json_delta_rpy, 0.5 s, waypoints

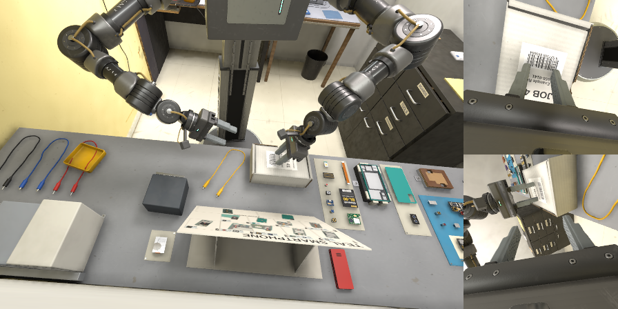R 481 -128 1013, 16 89 -42, -7 -42 -91, 70. L 536 62 945, -6 -33 -94, -99 17 0, 35. Base. Camera 929 -205 1584, -54 12 -83, 11 99 7

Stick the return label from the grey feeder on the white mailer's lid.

{"right": {"position": {"x": -0.4, "y": 0.4, "z": 0.1}, "rotation": {"roll": -0.1, "pitch": -0.1, "yaw": 0.0}}, "left": {"position": {"x": -3.4, "y": -18.2, "z": -9.6}}}
